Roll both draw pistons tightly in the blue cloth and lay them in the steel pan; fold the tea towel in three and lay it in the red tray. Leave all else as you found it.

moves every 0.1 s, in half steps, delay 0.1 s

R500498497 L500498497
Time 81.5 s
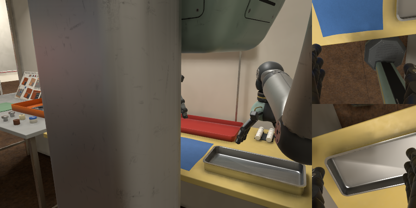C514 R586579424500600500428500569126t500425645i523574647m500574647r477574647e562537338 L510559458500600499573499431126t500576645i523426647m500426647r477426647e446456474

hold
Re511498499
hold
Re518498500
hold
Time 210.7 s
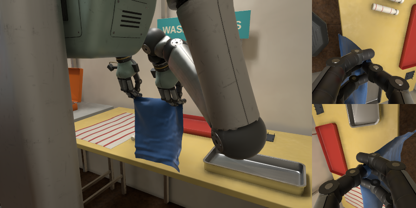C514 R516543441533583545451556433000t500496644i523498644m500513648r477498644e537540349 L476544471520594527556466576000t500506645i523506643m500489648r477504643e427452508

hold
hold
hold
hold
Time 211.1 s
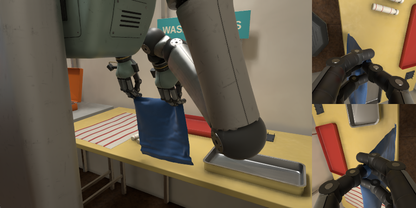C514 R516543441533583545451556433000t500496644i523498644m500513648r477498644e537540349 L476544471520594527556466575000t500506645i523506643m500489648r477504643e427452508

hold
hold
hold
hold
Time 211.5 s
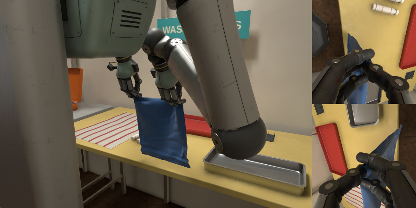C514 R516543441533583545451556433000t500496644i523498644m500513648r477498644e537540349 L476544471520594527556466576000t500506645i523506643m500489648r477504643e427452508

hold
hold
hold
hold
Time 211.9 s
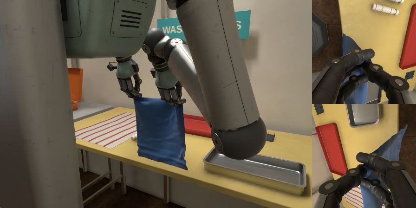C514 R516543441533583545451556433000t500496644i523498644m500513648r477498644e537540349 L476544471520594527556466576000t500506645i523506643m500489648r477504643e427452508

hold
hold
hold
hold
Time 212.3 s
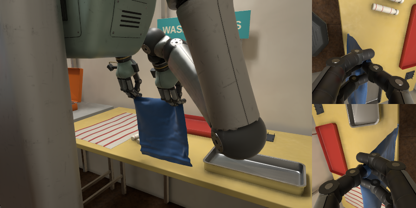C514 R516543441533583545451556433000t500496644i523498644m500513648r477498644e537540349 L476544471520594527556466576000t500506645i523506643m500489648r477504643e427452508

hold
hold
hold
hold
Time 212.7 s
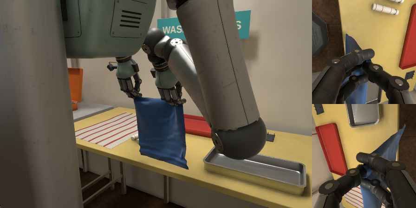C514 R516543441533583545451556433000t500496644i523498644m500513648r477498644e537540349 L476544471520594527556466576000t500506645i523506643m500489648r477504643e427452508

hold
hold
hold
hold
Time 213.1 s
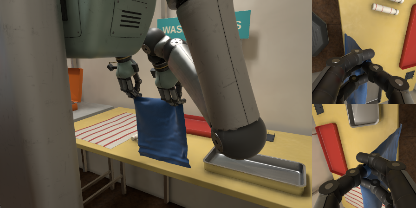C514 R516543441533583545451556433000t500496644i523498644m500513648r477498644e537540349 L476544471520594527556466576000t500506645i523506643m500489648r477504643e427452508

hold
hold
hold
hold
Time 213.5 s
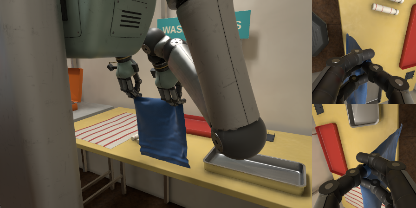C514 R516543441533583545451556433000t500496644i523498644m500513648r477498644e537540349 L476544471520594527556466576000t500506645i523506643m500489648r477504643e427452508

hold
hold
hold
hold
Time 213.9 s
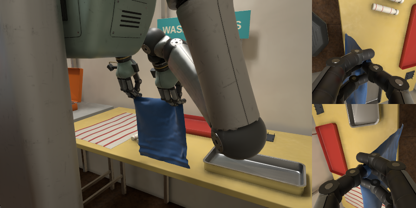C514 R516543441533583545451556433000t500496644i523498644m500513648r477498644e537540349 L476544471520594527556466576000t500506645i523506643m500489648r477504643e427452508

hold
hold
hold
hold
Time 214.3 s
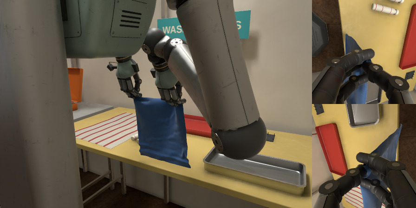C514 R516543441533583545451556433000t500496644i523498644m500513648r477498644e537540349 L476544471520594527556466576000t500506645i523506643m500489648r477504643e427452508

R490512494497498503500 L488504492495498503500
R482526490493496505500 L476510485488496508500e475520505
R475542489490496505500 L469520481484494510500e471512504
R474558491488496508500 L469532484483494511500e471508504
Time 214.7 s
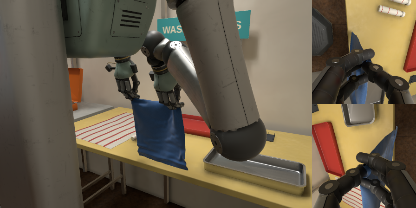C514 R513549439530586542451552430000t500496644i523498644m500513648r477498644e535540347 L472546468515597521555474579000t500506645i523506643m500489648r477504643e423454508

R480568496485496511500 L477542491487498510500e471526504
R489570501485498511500 L487548500489500507500e469540500
R498564509488500508500 L497548510493500505500e472540502
R506558521489500507500 L504546519e479536500
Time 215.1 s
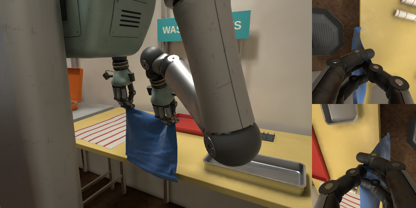C514 R510562439524591534449541425000t500496644i523498644m500513648r477498644e532540344 L469555468509599513556484582000t500505645i523506643m500489649r477504643e418458509

R519542537492500506500 L518534534e484520500
R530532549493500505500 L530528549503500497500
R534524552497500503500 L534524555504500495500
R536524554499500502500 L536526557505500497500
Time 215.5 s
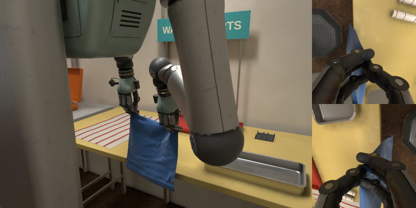C514 R516572450520594528447534422000t500496644i523498644m500513648r477498644e525542350 L474564479510599514556483581000t500505645i523506643m500489649r477504643e414464509

R534522550499500502500 L537526555
R535522551499500502500 L540528555504500498500
R534524547499500502500 L537528552
R534524547499500502500 L537528552503500497500e514508499
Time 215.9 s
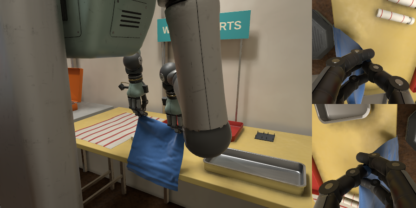C514 R523578461518595526446532422000t500496644i523498644m500513648r477498644e523543359 L483570491511598516556481581000t500505645i523506643m500489649r477504643e416468508

R532526546499500502500 L537532552
R532530543499500502500 L534538550503500497500
R529532540499500502500 L535542545503500497500
R529534537499500502500 L532542546504500498500
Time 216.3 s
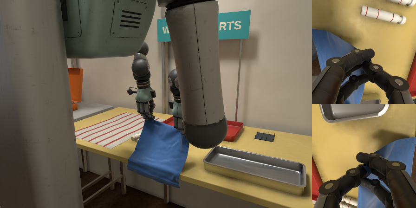C514 R530584471517596524446530421000t500496644i523498644m500513648r477498644e525542368 L490579503512598517555479581000t500505645i523506643m500489649r477504643e420471508

R527534539 L532542546504500498500
R527534539499500502500 L532542546
R527534539 L533544544503500497500
R529536540499500502500 L534544547
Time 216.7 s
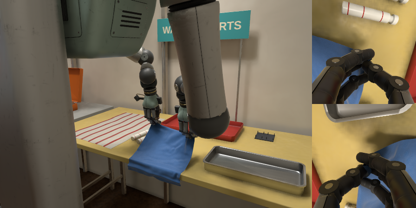C514 R536592480516596523446528421000t500496644i523498644m500513648r477498644e529539377 L498589513513597519555477580000t500505645i523506643m500489649r477504643e427477506

R530536539 L532544546503500497500
R530536541 L534544547
R530536541500500500500 L532544546504500498500
R530536541499500502500 L532542546
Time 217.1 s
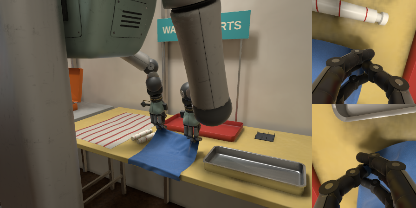C514 R542601489516596522446527420000t500496644i523498644m500513648r477498644e533534388 L505599524514597520555475580000t500505645i523506643m500489649r477504643e435483502

R530534541 L532544546
R529532540e503468558 L532542543
R524526533 L526532535
R518518523 L516520524
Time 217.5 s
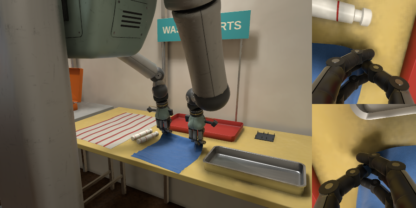C514 R548609498515597521445526420000t500496644i523498644m500513648r477498644e534528399 L512608534514597521555475580000t500505645i523506643m500489649r477504643e447491495

R508506509 L509508511
hold
hold
hold
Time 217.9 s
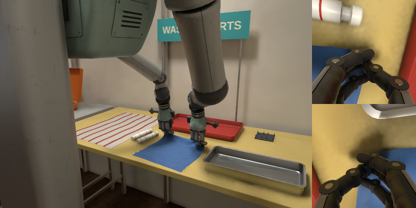C514 R549610500515597521446526420000t500496644i523498644m500513648r477498644e535526401 L513609535515597521555474580000t500505645i523506643m500489649r477504643e450493492

L498498499
R501498498
R501494498 L498496496501500498500
R500488497504500498500 L498490496
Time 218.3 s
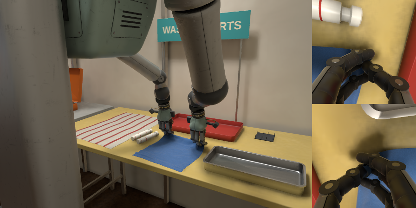C514 R550610500515597521446526420000t500496644i523498644m500513648r477498644e535526402 L513610535515597521555474580000t500505645i523506643m500489649r477504643e450493492

R498482493505500497500 L495484496504500498500
R499476492507500495500 L495478496507498495500
R498470493508500494500 L497476495507500495500
R498472493509500492500 L495476496507500495500
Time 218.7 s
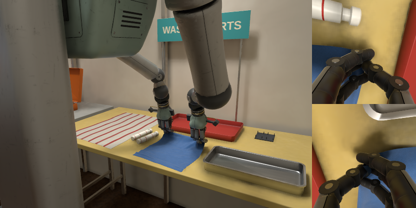C514 R550605499518595526446532422000t500496644i523498644m500513648r477498644e536529396 L513606535517595525554469579000t500505645i523506643m500489649r477504643e445490496

R498474493508500494500 L497480497505500497500
R498480493505500497500 L498484496503500497500
R498488496504500498500 L498488496503500497500
Le504494501
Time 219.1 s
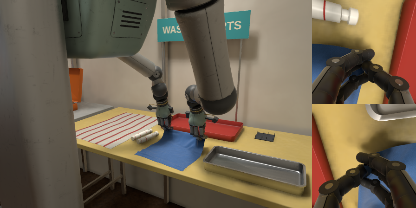C514 R549601499521593531448537423000t500496644i523498644m500513648r477498644e538531392 L512602535520594528553466578000t500505645i523506643m500489649r477504643e441488499

hold
hold
hold
R500496497
hold
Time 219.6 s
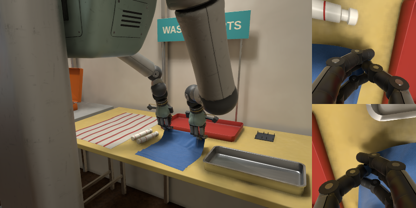C514 R549601499521593531448537423000t500496644i523498644m500513648r477498644e538531392 L512602535520594528553465578000t500505645i523506643m500489649r477504643e441487499

hold
hold
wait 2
L500498497e492526494
Le482538490
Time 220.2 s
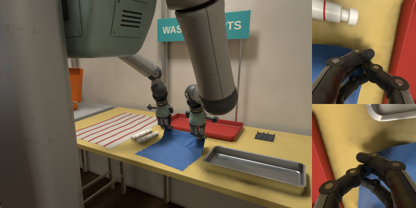C514 R549601499521593531448537423000t500496644i523498644m500513648r477498644e538531392 L512602535520594528553465578000t500505645i523506643m500489649r477504643e441487499

R498498499 Le481542489
L497498497e483538489
Le486540486
Le487538484
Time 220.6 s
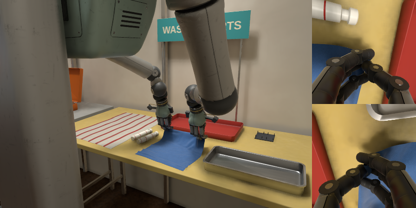C514 R549601499521593531448537423000t500496644i523498644m500513648r477498644e538531392 L512602535520594528553465578000t500505645i523506643m500489649r477504643e435496496

L498500496e490540481
Le492538478
Le492538478
L501496498500500500500e490546471
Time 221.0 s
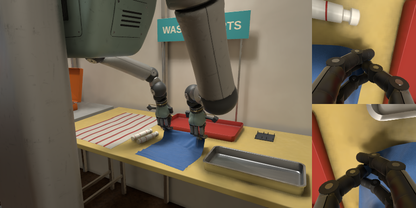C514 R549601499521593531448537423000t500496644i523498644m500513648r477498644e538530392 L513602535520594529553465578000t500505645i523506643m500489649r477504643e431504493

L497502495e493544471
Le496536473
Le498536472
Le498534472
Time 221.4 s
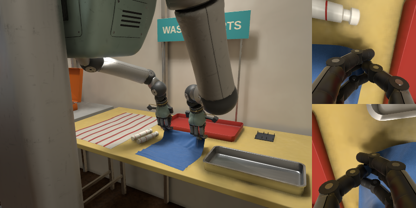C514 R549601499521593531448537423000t500496644i523498644m500513648r477498644e538531392 L512602535520594528553466578000t500505645i523506643m500489649r477504643e430510488

Le500534472
Le503532469
Le504532467
Le504530467
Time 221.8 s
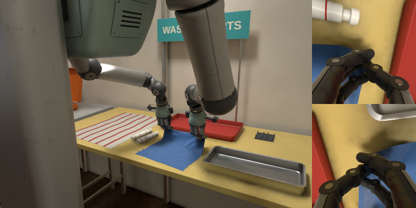C514 R549601499521593531448537423000t500496644i523498644m500513648r477498644e538531392 L512602535520594528553466578000t500505645i523506643m500489649r477504643e428520480

L500498494e506528465
Le508526465
L500500497e511524465
Le513522466
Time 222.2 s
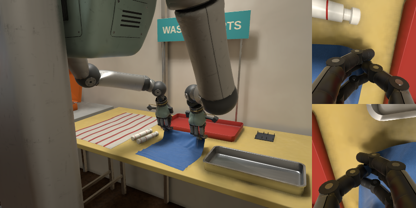C514 R549601499521593531448537423000t500496644i523498644m500513648r477498644e538531392 L512602535520594528553466578000t500505645i523506643m500489649r477504643e429526472

R498500496 L497498495e510520469
R493502489499500502500 L493500486499500502500e504514480
R487506481495500503500 L488504480e498510487
R481512473493500505500 L484508473497500503500
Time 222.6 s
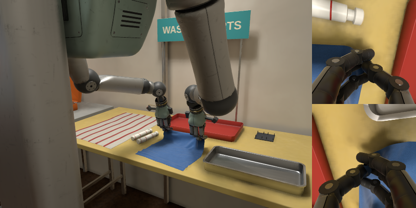C514 R548602497520594529447535423000t500496644i523498644m500513648r477498644e537531391 L511603533519594527553467578000t500505645i523506643m500489649r477504643e429530467

R479520472491500508500 L480516470495500503500
R484528479488500508500 L487522476492500506500
R492534488488500508500 L492528485491500508500
R498536496488500508500 L498530496488500508500
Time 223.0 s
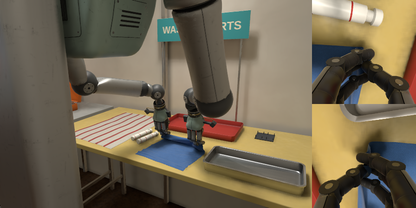C514 R545607493516596523446527421000t500496644i523498644m500513648r477498644e535532391 L508607528516596523554472580000t500505645i523506643m500489649r477504643e428531465

R505530504488500508500 L503526505488500508500
R508520512491500508500 L511518512489500507500
R514510517495500503500 L513508519493500505500
R519502521 L516500521
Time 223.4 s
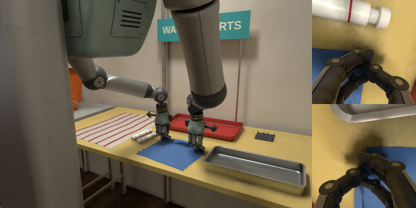C514 R546613495510598515444518419000t500496644i523498644m500513648r477498644e533527402 L510613531510598515555482581000t500505645i523506643m500489649r477504643e439524470

R521498525500500500500 L516498527
R522498527 L519498527
R521498525 L518496525
R516496519 L513496519
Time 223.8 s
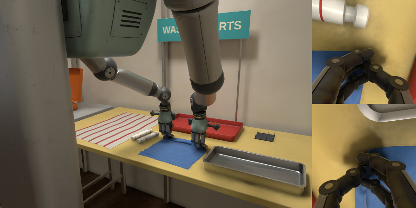C514 R551614501510598514445517419000t500496644i523498644m500513648r477498644e534518412 L514613537510598514555483582000t500505645i523506643m500489649r477504643e449515475

R509496511 L507496511
hold
hold
hold
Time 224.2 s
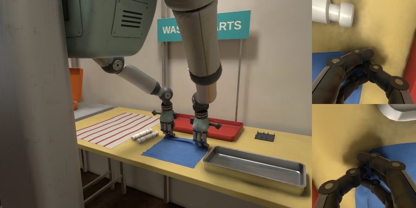C514 R552614503510598514445518419000t500496644i523498644m500513648r477498644e534515415 L515613539510598514555482581000t500505645i523506643m500489649r477504643e453511477

hold
hold
R500494494
hold
